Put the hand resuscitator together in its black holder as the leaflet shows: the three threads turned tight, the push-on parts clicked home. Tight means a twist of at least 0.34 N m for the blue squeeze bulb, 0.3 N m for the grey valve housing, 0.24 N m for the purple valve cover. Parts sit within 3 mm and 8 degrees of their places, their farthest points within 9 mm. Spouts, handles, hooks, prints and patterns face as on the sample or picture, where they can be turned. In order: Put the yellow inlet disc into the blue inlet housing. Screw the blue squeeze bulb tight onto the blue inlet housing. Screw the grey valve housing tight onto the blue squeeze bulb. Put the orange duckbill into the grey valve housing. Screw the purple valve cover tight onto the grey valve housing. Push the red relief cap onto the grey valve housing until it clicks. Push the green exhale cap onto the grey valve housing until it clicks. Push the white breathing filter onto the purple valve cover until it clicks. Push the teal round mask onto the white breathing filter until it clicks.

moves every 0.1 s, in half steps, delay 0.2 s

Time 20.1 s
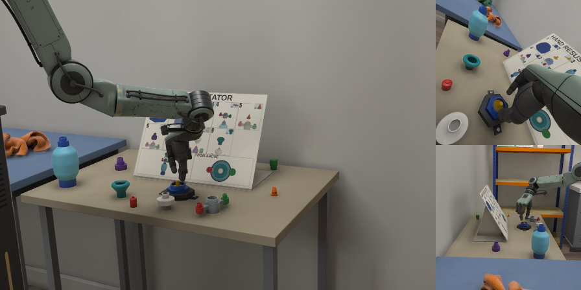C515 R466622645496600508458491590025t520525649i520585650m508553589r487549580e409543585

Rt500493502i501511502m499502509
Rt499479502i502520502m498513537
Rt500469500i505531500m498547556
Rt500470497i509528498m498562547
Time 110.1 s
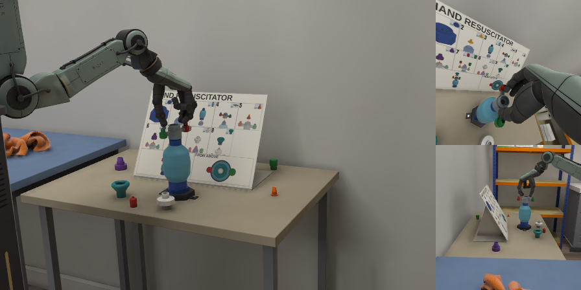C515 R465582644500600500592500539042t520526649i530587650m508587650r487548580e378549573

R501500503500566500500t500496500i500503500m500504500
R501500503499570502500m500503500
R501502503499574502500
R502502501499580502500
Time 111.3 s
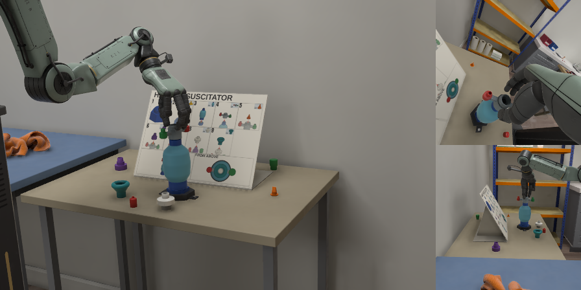C515 R465586644500600500562500422046t520523649i530588650m508589650r487548580e394545597

Rt500507499i500496499m500497499r500500499
Rt500501500i500499500m500498500r500501500
Rt500504500i500498500
Rt501510498i500494499m500495499r500500497
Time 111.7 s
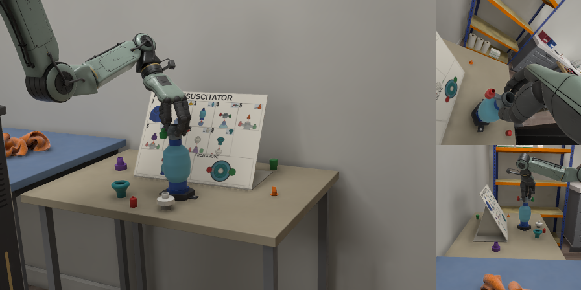C515 R465589644500600500562500421039t520528648i530586650m508587649r487548579e394545597

Rt502521495i499489498m499490498
Rt502523493i499488497m499489497r500500496
R500500500500494500500t502522494i498486497m500490497r500500497
R500498500500476500500t501517496i499488498m500493498r500500497
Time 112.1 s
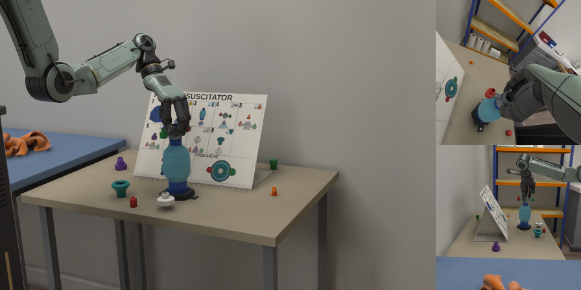C515 R465589644500600500562500422032t520532648i531584650m508583649r487548577e394545597

R500498500500456500500t501514497i499490498m500495499r500500497
R499500497500434500500r500501497
R499500497503420499500t501517495i499489497m500494498r500501497
R498500499503420499500t501520494i499488497m500493497r500501497
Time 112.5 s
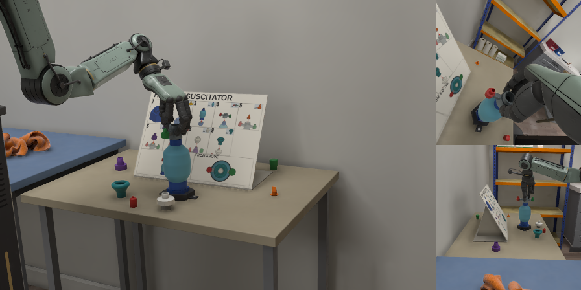C515 R465589645499600499579500439032t520532648i531583650m508582649r487549573e389547589

R498500499501424498500t502522493i498487497m500492497r500501497
R500500500501430498500t502523494
R500498500500436500500r499501498
R500498500502438501500r499501499
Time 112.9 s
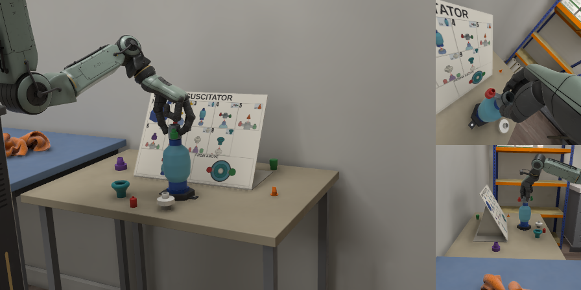C515 R465589644500600499600500494031t520532648i531583650m508582649r487550569e380549576

R500500500503440499500
R501500498501444498500
R501500498500444500500
R500500500500444500500
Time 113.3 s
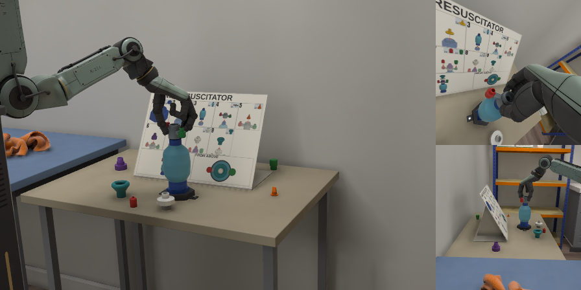C515 R465589644500600499592500540031t520533648i531583650m508582649r486551567e376549572

R500500500500442500500
R500500500500442500500
R501500498500442500500
R501500498500440500500
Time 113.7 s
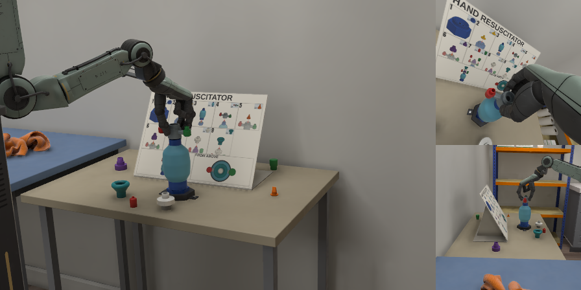C515 R465589644500600499566500575031t520533648i531583650m508582649r486551567e378549573

R500500500500434500500
R500500500499430502500
R500500500499426502500
R502500501499420502500
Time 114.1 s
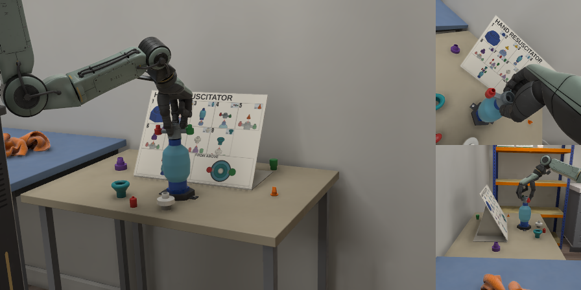C515 R465589644501600500517500599031t520533648i531584650m508582649r486551567e388548578

R503500499499416502500
R501500498499414502500
R500500500499424502500
R499500502499442502500
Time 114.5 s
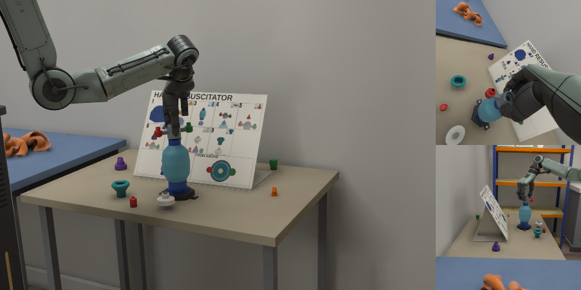C515 R466588644501600500455500590031t520533648i531584650m508582649r486551567e406544585

R499500502499464502500
R500500500500486500500
Rt501514496i499490498m500495499
hold
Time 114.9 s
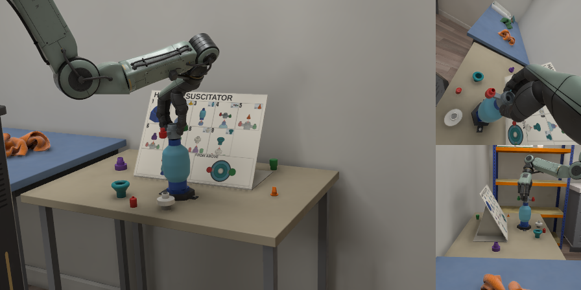C515 R466588644500600500431500573031t520533648i531584650m508582649r486551567e413541589

hold
Rt500507499i499495499m500498499
Rt500501500i499500500m500500499
Rt501500500i500501500m500501500
Rt501500500i500501500
Ri500501500m500501500
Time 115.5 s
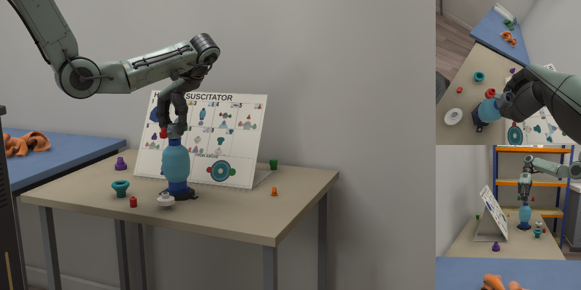C515 R466588644500600501431500573035t520530649i531585650m508584649r486551567e413541589

Rt500499500i500502500m500502500
Rt500497500i500504500m500504500
Ri500503500
Ri500501500m500501500
Rt500498500i500498500m500499500r500499503
R500490500r500499506
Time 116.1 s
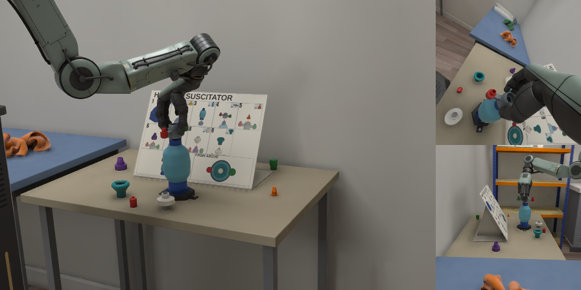C515 R466588644500600501431500573041t520527649i531589650m508587649r486551568e413541589

R500476500m500499501r501499506
R500468500498506499500r501499507
R498468499497518501500m500500501r500499506
R498478499500532500500r500499505
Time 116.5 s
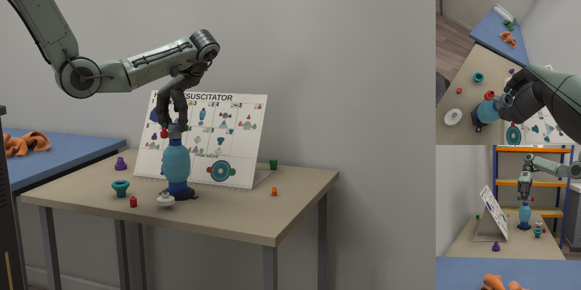C515 R466583644501600500434501575041t520526649i531587650m508586650r487549576e413541589

R500490500502542501500
R498500499500558500500
R498502499500578500500
R497500501500586500500
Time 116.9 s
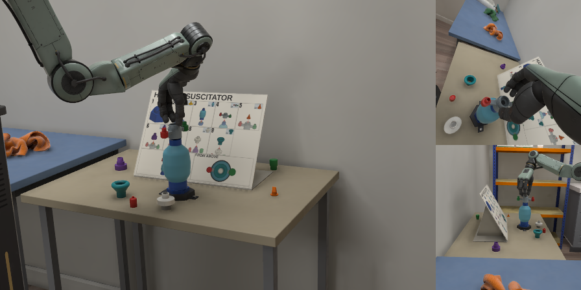C515 R466581644500600500461500592041t520526649i531587650m508587650r487549579e406544585

R497500501501584498500
R497500501501580498500
R499500502501574498500
R500500500501568498500
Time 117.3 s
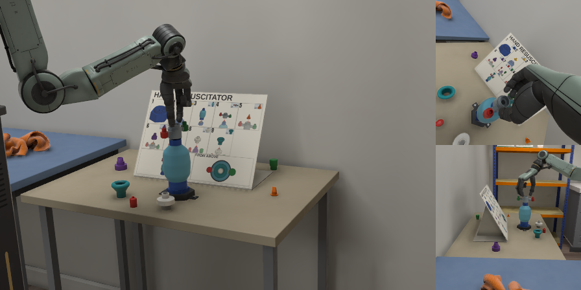C515 R465581644499600500523500597041t520526649i531587650m508587650r487549579e389548578

R500502500499564497500
R499502502498562499500
R499500502500560500500
R499500502501560498500
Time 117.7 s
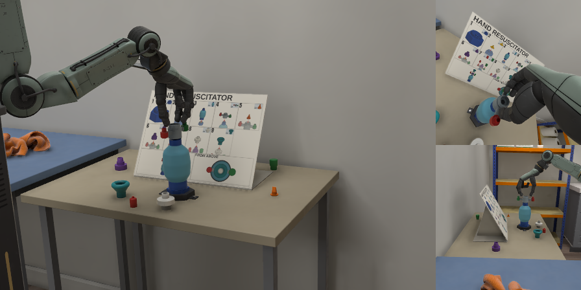C515 R465581644499600500568501574041t520526649i531587650m508587650r487549579e380549574

R499500502499560497500
R500500500498560499500
R500500500500560500500
R499500502500564500500t500497500i500503500m501503500
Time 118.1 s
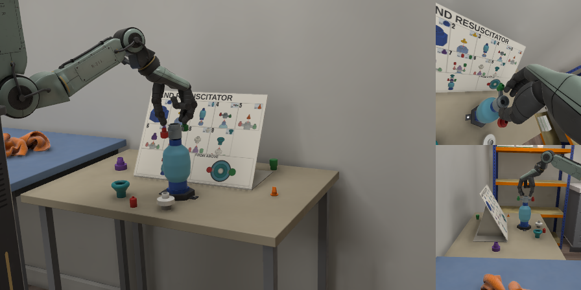C515 R465581644500600500593500535041t520526649i531587650m508587650r487549579e378549573

R501500503500568500500t500496500i500504500m501504500
R501500503499570502500
R501502503499574502500
R501502503499582502500
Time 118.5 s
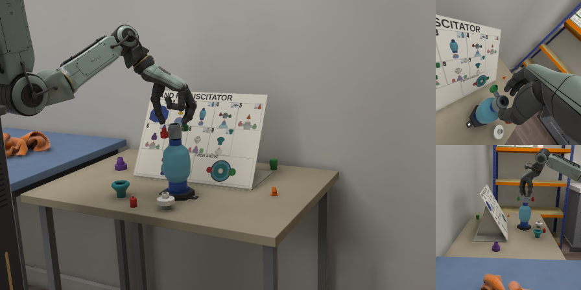C515 R465581644500600500598500478049t519523649i531590650m509590650r487549579e383549580

R499500502499578502500
R499500502499562502500
R500508500499548502500
R501522498499536502500
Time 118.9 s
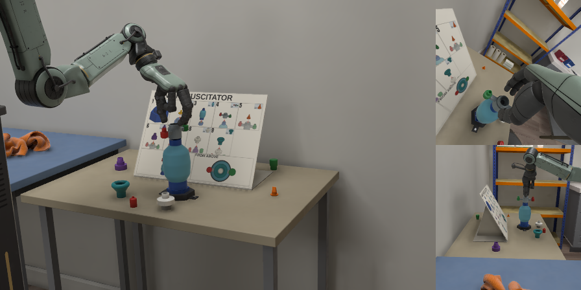C515 R465581644501600501576500435049t519522649i531591650m509590650r487549579e391546593

R501530498499522502500t500503500i500496500m500496500
R500532500t500507499i500496499m499496499r500500499
R499524502t500502500i500498500m500498500r500499500
R500512500t500503500i500498500m500498499
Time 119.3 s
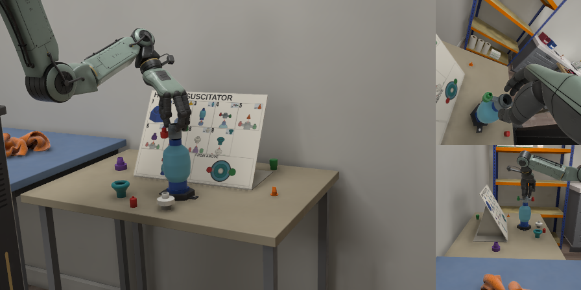C515 R465588644500600500562500422041t520526648i531587650m508587650r487549579e394545596

R500502500500500500500t500499500i500500501m500499500r500500501
Rt500499500m499500500
Rt500501500i500497499m500497500
Rt500505500i500493499m500494500
Rt500509500m500491500
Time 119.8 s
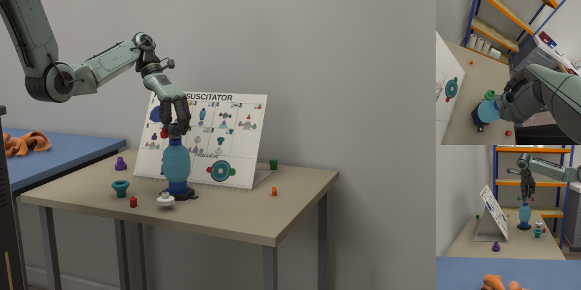C515 R465589644500600500562500422041t519526648i531587651m508586650r487548580e394545596

Rt500509500i500499500m500495500
Rt500503499i500499499m500499499r500500499
Rt501512497i499494498m500495497r500500497
Rt501516495i499491498m500492496r500500496
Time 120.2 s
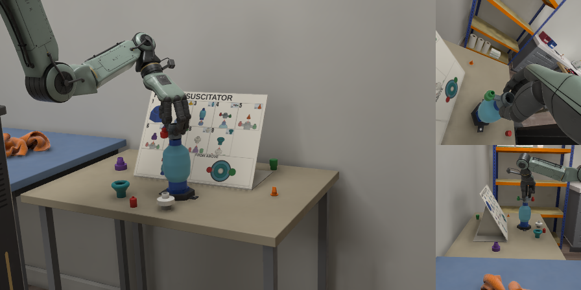C515 R465588644500600500562500422034t520530649i531584650m508582650r487548580e394545596

hold
R500498500500490500500t501516496i499491498m500491497r500500497
R500498500500472500500r500500497
R498498499500448500500r500500497
